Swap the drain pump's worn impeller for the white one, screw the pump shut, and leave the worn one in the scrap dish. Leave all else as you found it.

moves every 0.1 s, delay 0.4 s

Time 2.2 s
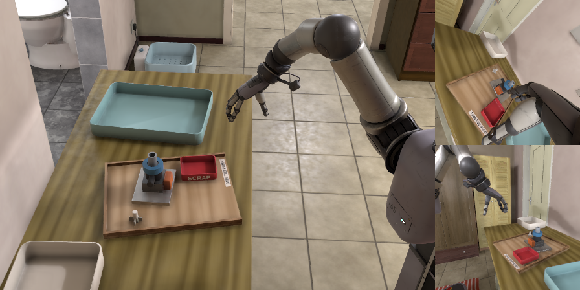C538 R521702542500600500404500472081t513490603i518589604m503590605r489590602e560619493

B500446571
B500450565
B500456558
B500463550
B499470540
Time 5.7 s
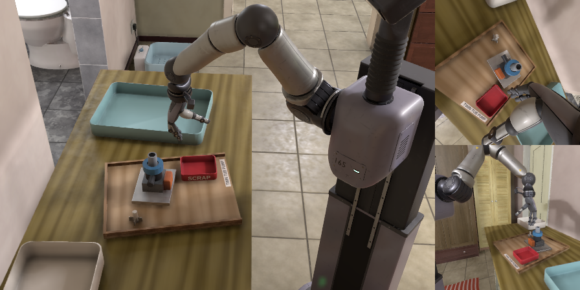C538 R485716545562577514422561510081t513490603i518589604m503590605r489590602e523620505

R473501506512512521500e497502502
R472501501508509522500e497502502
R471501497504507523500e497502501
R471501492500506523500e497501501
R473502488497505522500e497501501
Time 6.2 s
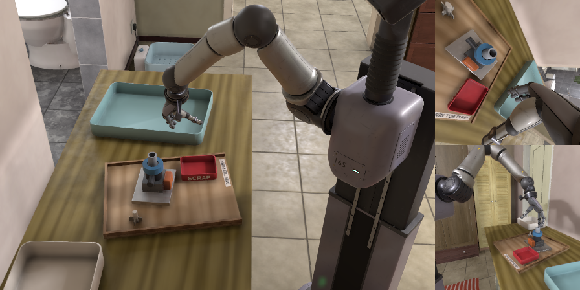C538 R478717553552582522420539545081t513490603i518589604m503590605r489590602e522620506

R475502484495504520500e497501502
R478503482493503517500e498501502
R480502480491502515500e498501502
R483502480490502513500e498501501
R486502481490502511500e498501501
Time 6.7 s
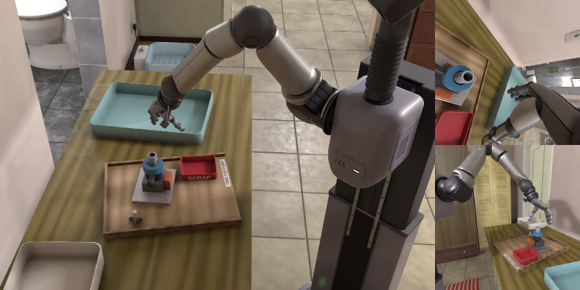C538 R466718552528593523418511556081t513490603i518589604m503590605r489590602e521621507

R490503482491502509500e498501501
R492503484492501507500e499501501
R494502486493501505500e499501501
R496501489494501504500e499501501
R498500492e499500501
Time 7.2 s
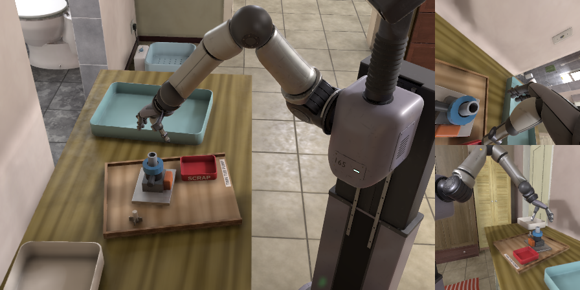C538 R457720544508599511419500558081t513490603i518589604m503590605r489590602e520621507

hold
R500499498499500501500
hold
hold
hold
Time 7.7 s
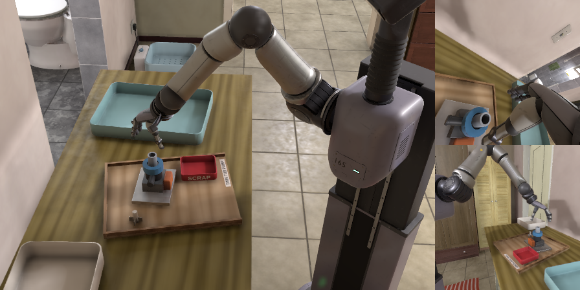C538 R454721538501600501420500559081t513490603i518589604m503590605r489590602e519621508

hold
hold
R502499499
hold
hold
R502499499
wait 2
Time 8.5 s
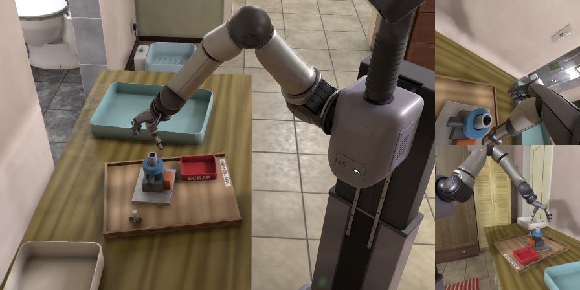C538 R453721538500600500420500559081t513490603i518589604m503590605r489590602e519621507

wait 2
Ri501500500r500493501
Rm501500500r500468497
Ri502500500m502500500r501447475
Rr502456458
Rr501479463
Rr501496480
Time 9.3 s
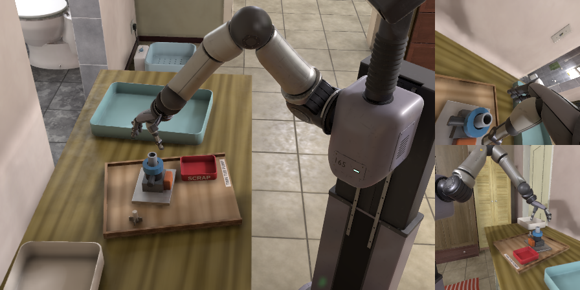C538 R454721538500600500420500559081t513490603i518589604m503590605r489585603e520621507

hold
Rr500500495
R502501499500505500500
R503504498500515500500
R504509498500529500500
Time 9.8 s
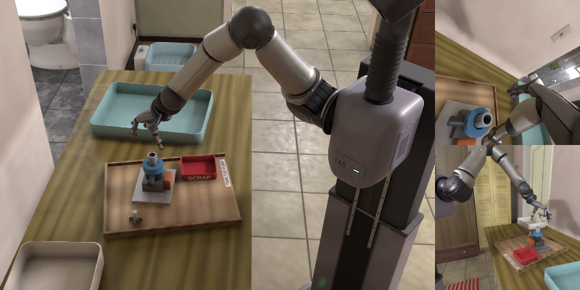C538 R454721538500600500420500559081t513489603i520589604m505590605r491533560e520621507

R506515497500543500500
R507520496500554500500e478520499
R507524496500560500500e472527500
R506524497500562499500e469532502
R505522498500563499500e468536504
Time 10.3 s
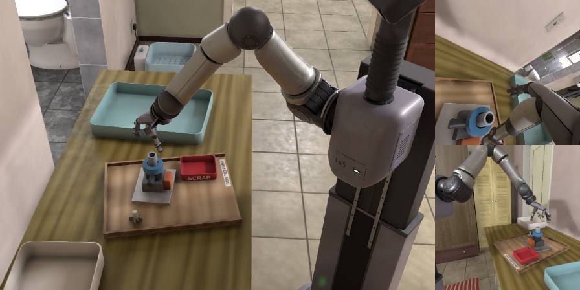C538 R454723538500600500433500574081t513489603i520589604m505590605r491534556e519622507

R504517498500563499500e470536508
R503511498500562500500e473534513
R503505499500562500500
R502501500500562500500
R502499500499563499500
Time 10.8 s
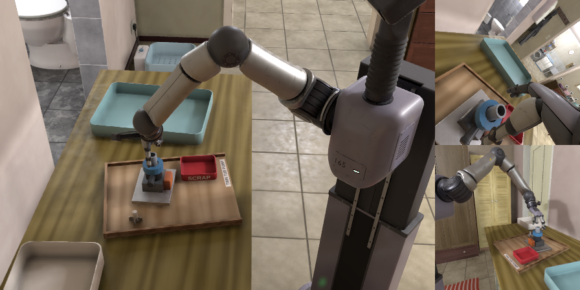C538 R456732537500600500512500599081t513489603i520589604m505590605r491534556e508633507

R502499500499563499500
R502499499500557499500
R501499499500547500500e491520511
R501499499500533500500
R501498499500519500500e497509499
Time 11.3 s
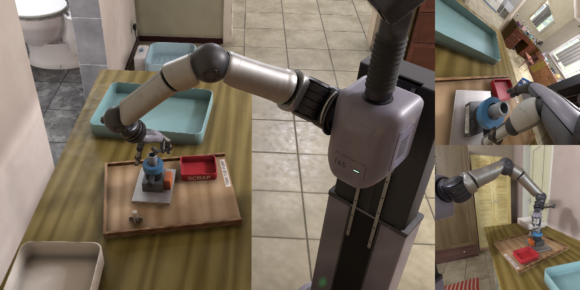C538 R456734536500600500585500553081t513489603i520589604m505590605r491534556e498646513

hold
hold
hold
hold
hold
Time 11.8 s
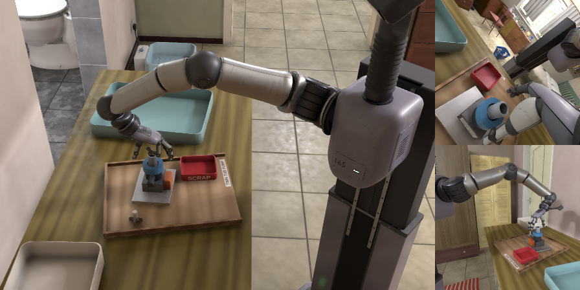C538 R456734536500600500600500501081t513489603i520589604m505590605r491534556e494653518

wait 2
R501504501t500505501i500492501m500495500
R501510501
R501514502t500505501i500494500m500495500
R500516501t500506500i500495500m500495500
R501516501t500506500i500495500m500495500
R501514500t500505500i500494500m500495500
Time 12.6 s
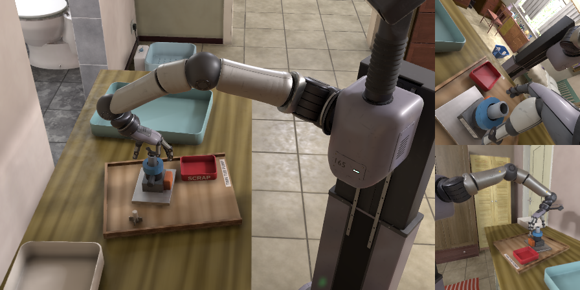C538 R456734536500600500600500500081t513491604i520586605m505588605r491534556e494654517

R501509500t500505500i500495500m500495500
R501504500t500505500i500495500m500495500
Rt500505500i500495500m500495500
Rt500505500i501500500m500495500
Rt500501500i500501500m500495500
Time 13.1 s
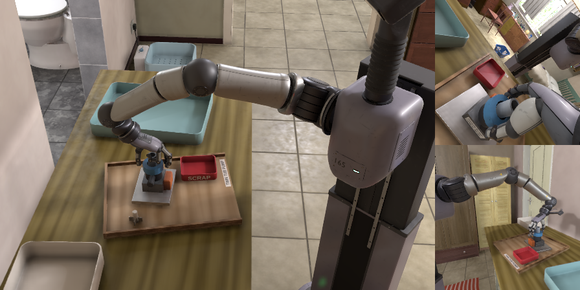C538 R456741537501600500600499500064t513500604i520575605m505579605r491534556e493658518

Rm500495500
Rt500507500i499496500m500498500
R501499499500498501500t501520499i499490500m500492499r500500498
R501499499500488500500t502531495i499484499m500486497
R501499499500476500500t502533493i499483498m500484496r500500497
R501499500500458500500t502533493i499482498m500484496
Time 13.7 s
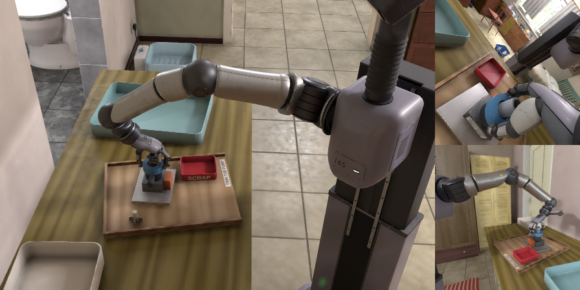C538 R456742537500600500600500500056t513504604i520574605m505572605r491534556e493659518

R502499500500444500500r500500498
R501499500500434500500r500500498
R501499500500430500500m500484497r500500498e519470468
R501499500500429500500
R501499500500429500500r500501498
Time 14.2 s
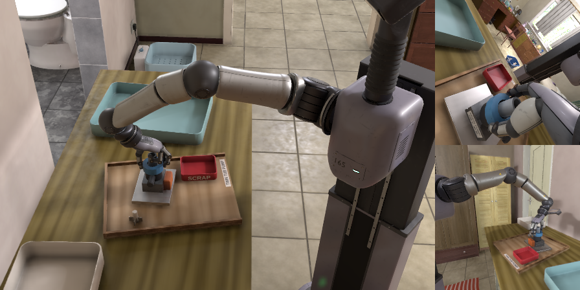C538 R456742537500600500595500531052t513507605i520572605m505572605r491534553e493657514

R501499500500428500500
R501499500500428500500e522476479
R500499500501428500500r500501498
R500499500500429500500
R501499499500429500500
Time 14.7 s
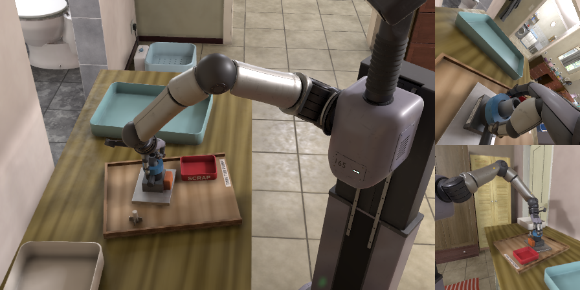C538 R456742537500600500527500596052t513507605i520571605m505571605r491534550e501646501

R501499499500429499500
R501499499500429499500
R501499499500429500500e485538493
R501499499499428500500
R502499499499428501500e473527526
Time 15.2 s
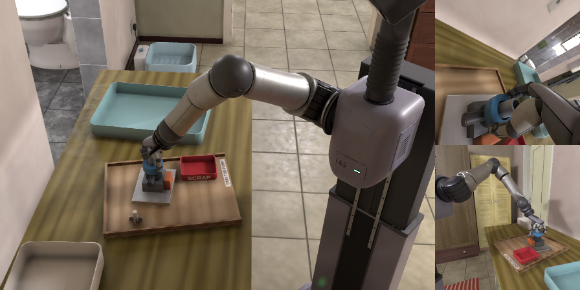C538 R456742537500600500432500573052t513506605i520570605m505570605r491535547e509641490

R502499499499428501500
R501499500499429501500
R501499500500429500500
R501499500500429500500
R501499500500428500500
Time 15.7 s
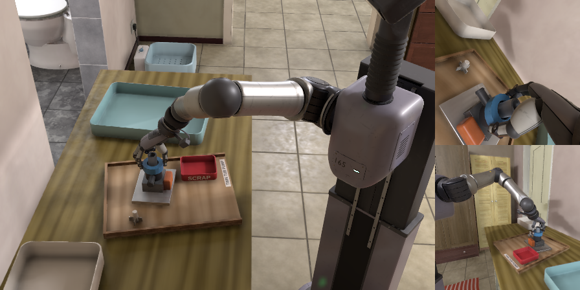C538 R456742537501600500402501481052t513506605i520571605m505571605r491535547e504654488

R501499500499428500500
R502499500499429500500e490523525
R502499500499429500500e493512525
R501499500500429500500
R501499500500429500500
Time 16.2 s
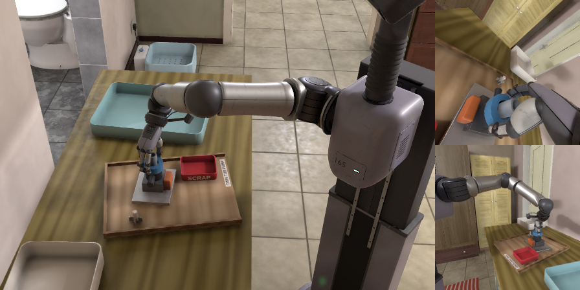C538 R456741537500600501464501407052t513506605i520571605m505570605r491535547e495663502

R501499500500429500500
R501499500500429500500
R501499500500429500500
R501499500500429500500
R501499500500428500500
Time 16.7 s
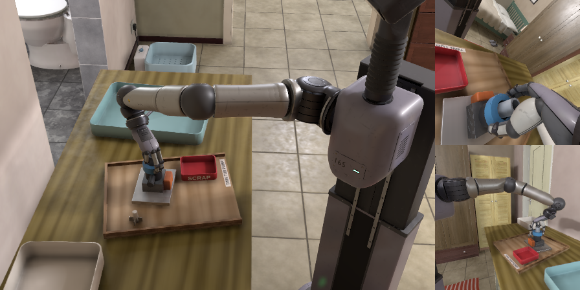C538 R456741537500600500561500420052t513506605i520571605m505571605r491535547e492670510

R500499500500428500500
R500499500500428500500
R500499500500430499500
R501499500500439499500
R501499500500452499500
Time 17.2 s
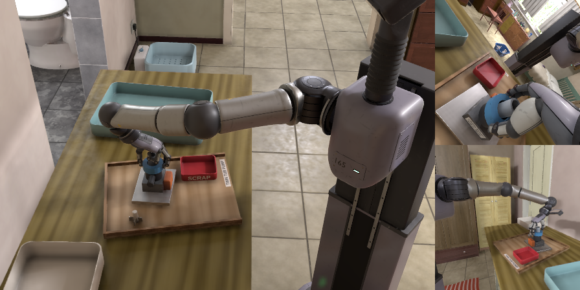C538 R456741537499600500600501509052t513506605i520571605m505571605r491535547e494676499

R501499500500470500500
hold
hold
hold
hold
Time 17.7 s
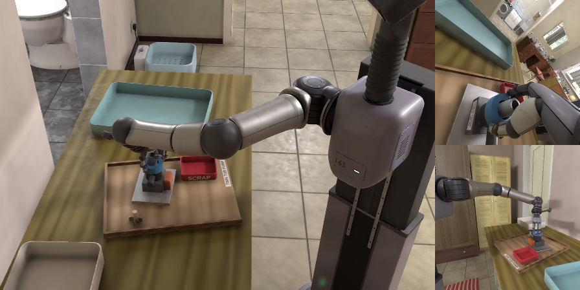C538 R456741537500600500558500581052t513506605i520571605m505571605r491535547e504675480

hold
Rt501518499i499492500m500493499
R501499499500502500500t500499500i500499500m500499500
R501499499500503500500t500499500i500501500m500501500
R501499499500506500500t500498500i500502500m500502500
R501499499500515500500t500497500i500503500m500503500
R501499500500526500500t500493500i500507500m500507500r500499502
R501500500500543500500t500496500r500499504
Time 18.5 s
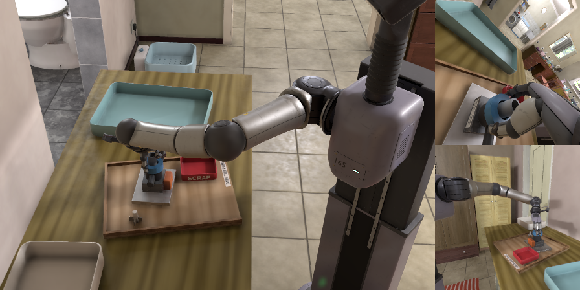C538 R456741537500600500552500586054t513505605i520572605m505571605r491535547e506675478

R501500501500556500500t500499500i500502500m500502500r500498505
R501499501500565500500r500499505
R501498501500569500500t500502500r500500504
R502498500500571500500e480491553
R502498500500571500500e485481550
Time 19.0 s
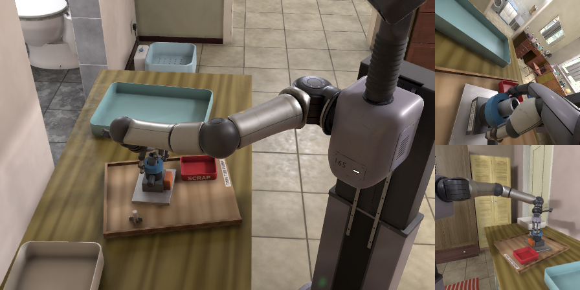C538 R456741537500600500573500569068t512499605i520579606m505579605r491535549e502676483

R502498499500571499500e490475545
R501498499499571499500
R501498499499571499500
R502499499499571500500
R502499499500571500500
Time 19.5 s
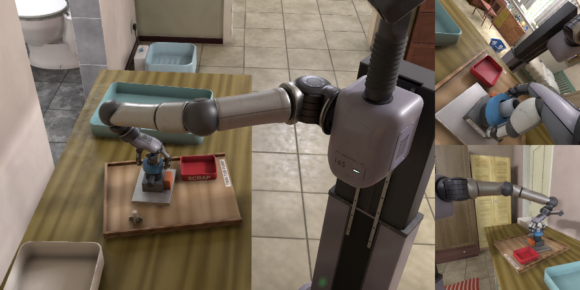C538 R456741537499600500598501480065t512501605i520578605m505578605r491534555e493674503

R501499500500571500500
R501498500500571499500
R501498500500571499500
R501499500500571500500
R502499500500571500500
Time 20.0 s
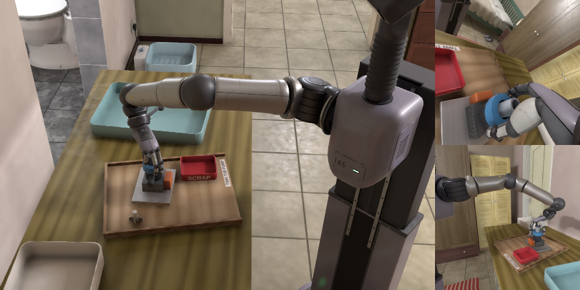C538 R456741537499600500545500411065t512501605i520578605m505578605r491534555e492664512

R502499500500571500500
R502499500500571500500
R502499500500571500500
R502499501500571500500
R502498501500571500500
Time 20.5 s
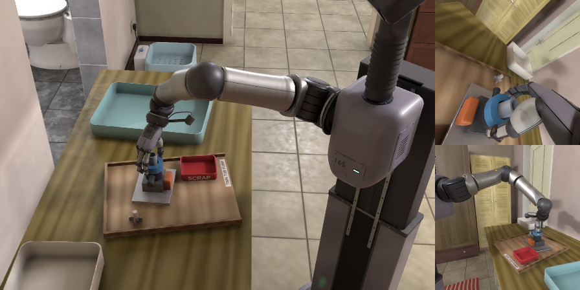C538 R456741537500600500440500420065t512501605i520578605m505578605r491534555e496653506

R502499501500571500500
R502499500501571500500
R502499500501571500500
R502498500501571500500
R503498500501571500500
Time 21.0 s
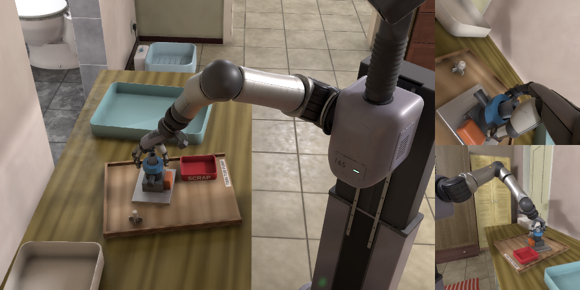C538 R456741537500600500400500498065t512501605i520578605m505578605r491534555e505645492

R503499499500571499500e487509512
R503499498500571499500
R503500498500571499500e478522519
R503500499500571499500
R503499499500571499500
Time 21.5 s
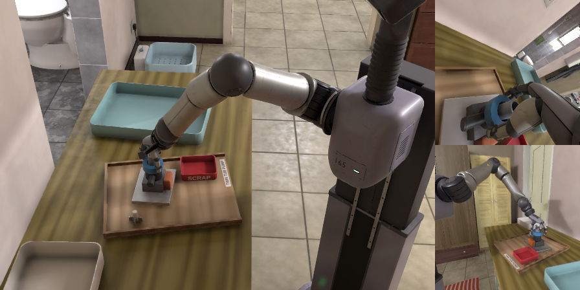C538 R455741537499600500454500589065t512501605i520578605m505578605r491534555e509641491

R503498500500571499500
R503498499500571499500
R502498499500569499500
R502498500500559499500
R502498500500546500500
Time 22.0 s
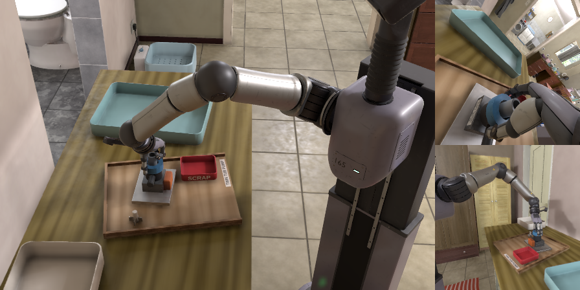C538 R456741537499600500551500586065t512501605i520578605m505578605r491534555e500650498

R502498500500529500500
R502499500500515500500
hold
hold
hold
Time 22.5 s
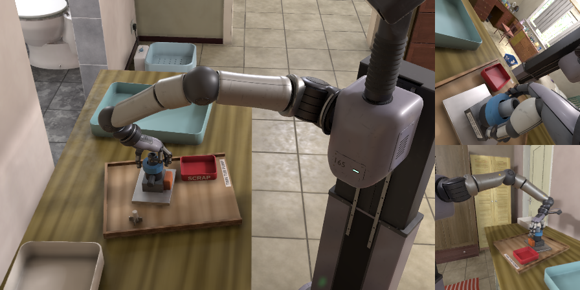C538 R456741537500600500599500513065t512501605i520578605m505578605r491534555e493660511

hold
Rt500504500i500496500m500495500
R501499499500499500500
Rt500504500i500496500m500495500
R501499499500496500500t500504500i500496500m500495500
R501499500500487500500i500496500m501500500
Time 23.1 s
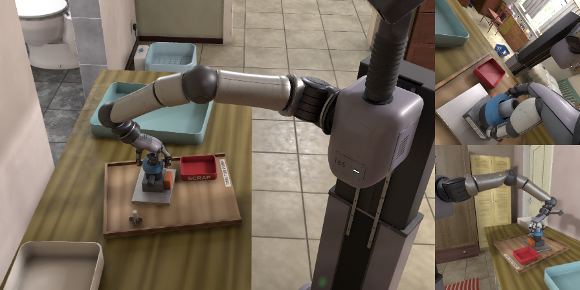C538 R456741537500600500600500500065t512501605i520578605m505578605r491534555e493660513

R501499500500475500500t500499500i500496500
R501499500500459500500t500507500i499497500m500496499e508487479
R501499499500444500500t500516499i499494500m500491499r500500498
R501498499500434500500t501523497i499490499m499489498
R501498499500430500500t500522497r500500498
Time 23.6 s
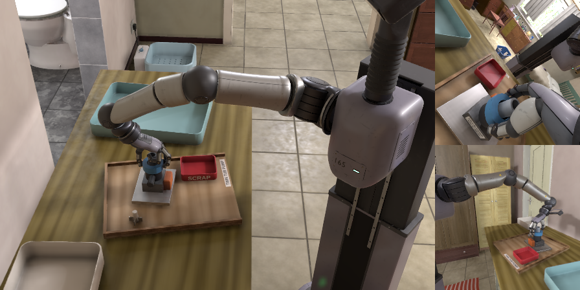C538 R456741537500600500600500503056t513505605i520573605m505573606r491534555e493660512

R501498499500429500500t500523497i499489499m500488498r500500498
R502498499500428500500t499522497r500500498e525469474
R502498500500428500500r500500498
R502498500500428500500
R502498500500429500500r500500498
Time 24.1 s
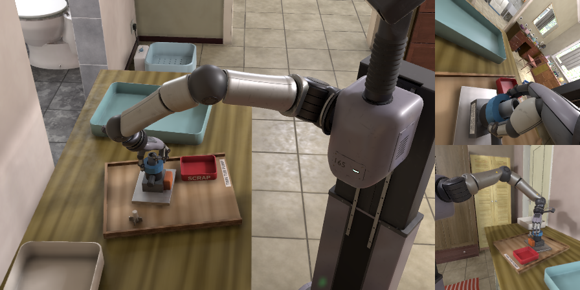C538 R456741537500600500570500572052t514507605i520572605m505572605r491534553e498653501

R502498499500429500500
R502498499500429500500r500501498
R502498500500429500500e500507492
R502498500500429500500
R502498500500429500500t499523497i500490500r500501498
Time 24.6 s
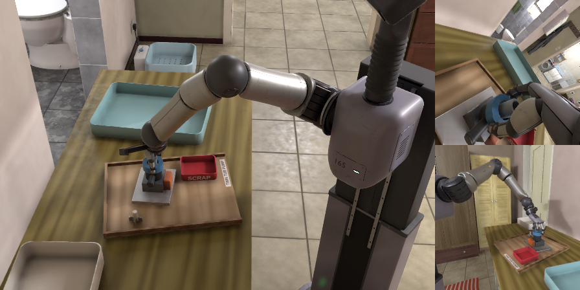C538 R456741537500600500476500597052t513506605i520571605m505571605r491534550e508642492

R502498500499429500500
R502498500499429501500e476515531
R502498501499429501500
R501498501500429501500
R501498501500429500500
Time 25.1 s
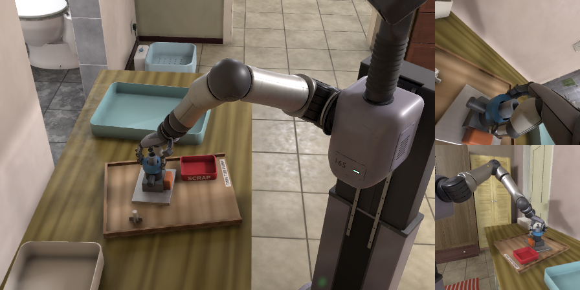C538 R456741537501600500405500531052t513506605i520571605m505571605r491535548e508643490

R501498501500429500500
R500498501500429500500
R500498501500429500500
R500498501500428500500
R500498501500428500500
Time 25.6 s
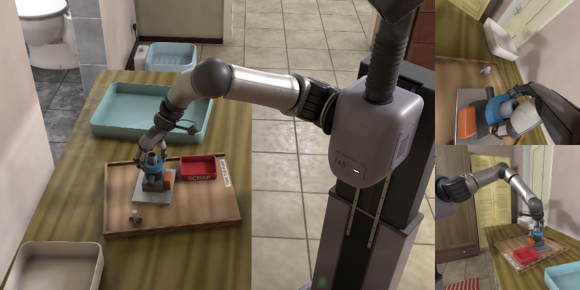C538 R456741537500600500423500436052t512506605i520570606m505571605r491536547e498650503

R500498500500429500500
R500498500500429500500
R500498500500429500500
R500498499500429500500
R500498499500429500500
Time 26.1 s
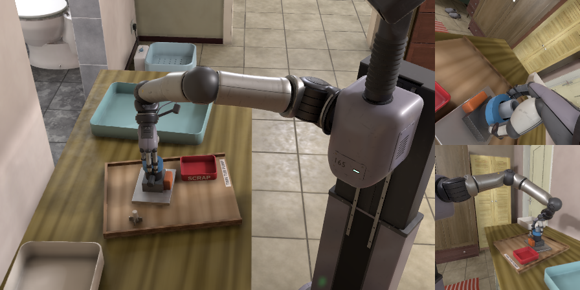C538 R456741537500600500514500401052t512506605i521571606m505571605r491536547e493661512

R500498499500429500500
R500498499500428500500
R500498498500428500500
R501498498500428500500e521493449
R501498498500430500500
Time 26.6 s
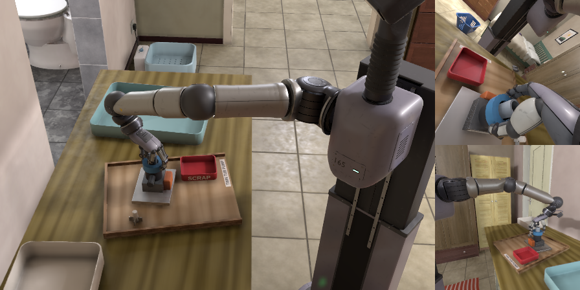C538 R456741537500600500587500450052t512506605i521571606m505571605r491536547e492670508

R501498499500439500500
R501498499500452500500e523497464
R501498499500470500500
R502498499501484501500
hold
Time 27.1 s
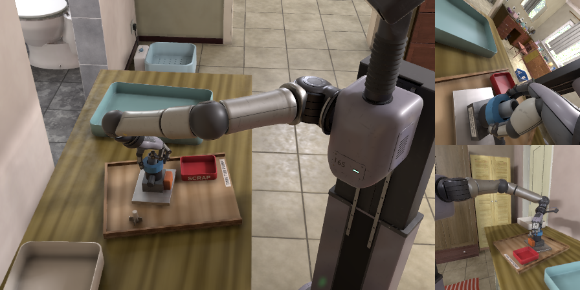C538 R456741537500600500583500555052t513506605i521571606m506571605r491536547e499670489

R502498499
hold
hold
R502498499499502501500t500512499i499495499m500494499
R502498499499505501500t501500500i500499500m500499500
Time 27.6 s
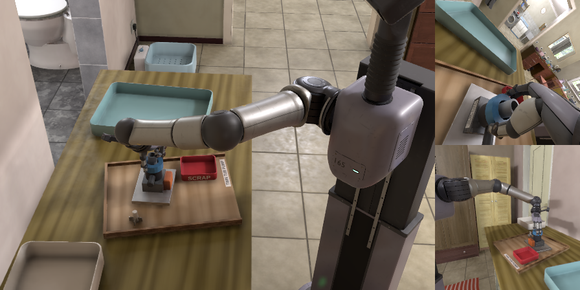C538 R456740537501600500551499586052t513506605i521571606m506571605r491536547e505669479

R502498499500514501500t500498500i500501500m500501500
R501498499500526501500t499497500i500503500m500503500
R501499500500543501500t499497500i500503500m500504500
R500500500500557501500t500496500i499505500m500505500r500499502
R500500501500566500500t500497500m499503500r500499504
R501499501500569500500t500499500i499502500r500499504
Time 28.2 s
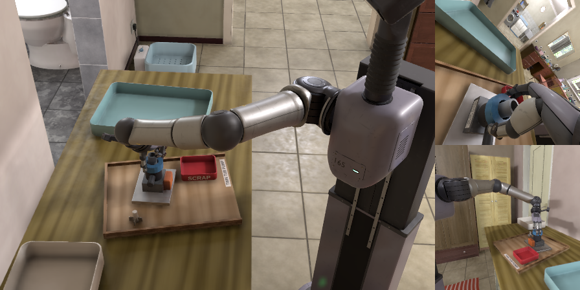C538 R456740537501600500555500584056t514504605i521572606m506573605r491536547e505669480

R502498501500570500500r500499505
R502498500499571500500r500499505
R502498500499571500500e491484542
R502498499499572499500
R501498499499572499500
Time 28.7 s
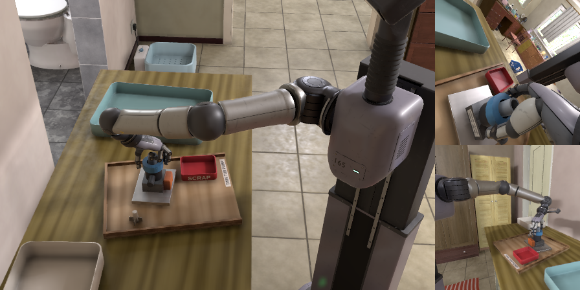C538 R456741537499600500595500532065t513500605i520578606m505578605r491535549e496673496

R501499499499572499500
R501499499500571500500
R501499499500571500500
R502498500500571500500e508470493
R502498500500571500500
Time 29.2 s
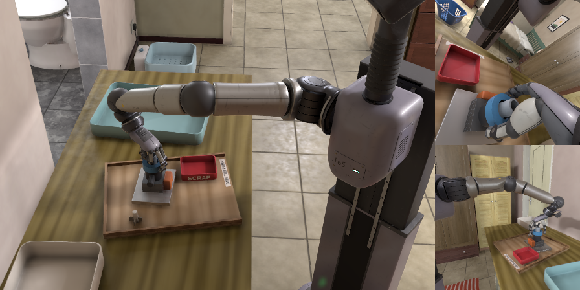C538 R456740537499600500571501430065t513501605i520578606m505578605r491534555e492668511

R502498500500571500500
R502499500500571500500
R502499500499572500500
R502499500499571500500
R502499501500571500500
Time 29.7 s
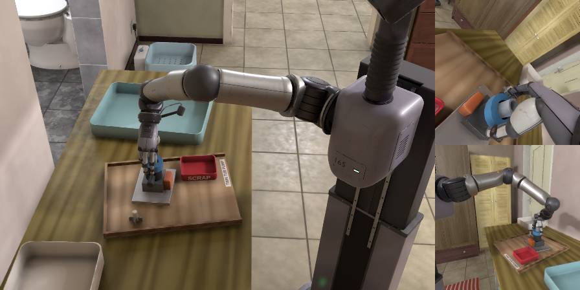C538 R456740537499600500478500403065t513501605i520578606m505578605r491534555e494657510

R502499501500571500500
R502499501500571500500
R502499500500572500500
R502499500500572500500
R502499500501572500500
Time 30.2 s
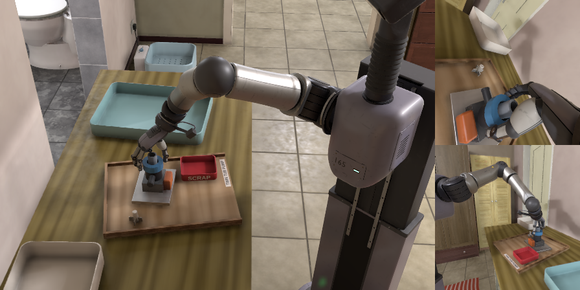C538 R456740537500600500406500467065t513501605i520578606m505578605r491534555e501647498

R502498500501571500500
R502499500500571499500e494499512
R503499499500571499500
R503499499500571499500e482515517
R503499499500571499500
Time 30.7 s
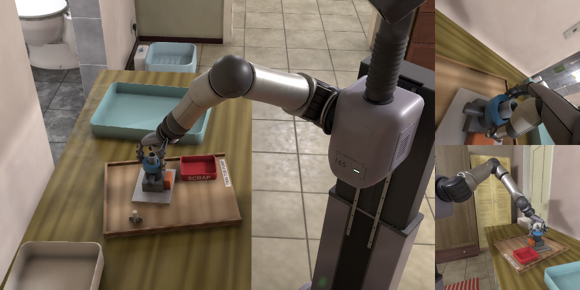C538 R456740537500600500422500563065t513501605i520578606m505578605r491534555e510640490

R503499498500571499500
R503499499500571499500
R503499499500571499500e475531532
R502499499500571499500
R502498500500569499500
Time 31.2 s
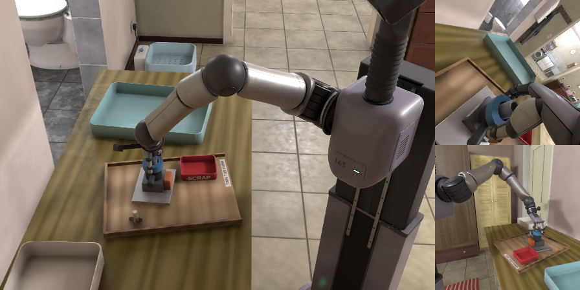C538 R456740537499600500502500600065t513501605i520578606m505578605r491534555e505644495

R502498500500560499500
R502498500500547499500
R502498499500530500500
hold
hold
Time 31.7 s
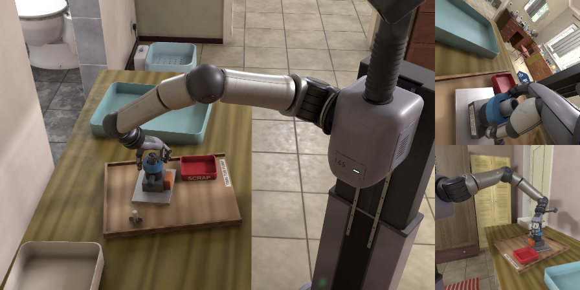C538 R456741537499600500591500542065t513501605i520578606m505578605r491534555e495656507

R501499500
hold
hold
hold
Rt500504500i500497500m500496500
